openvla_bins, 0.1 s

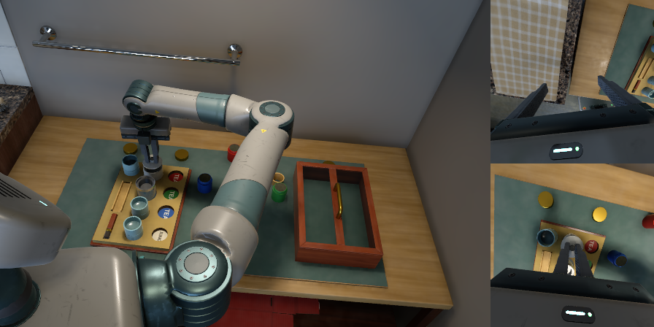R -281 -16 1237, -7 57 82, 100 4 6, 14. L -733 -63 989, -8 68 73, 96 -15 24, 128. Base. Camera 1015, 8 -68 -73

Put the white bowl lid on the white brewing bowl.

128 128 128 128 128 128 0 128 128 128 128 128 128 255 128 128 128
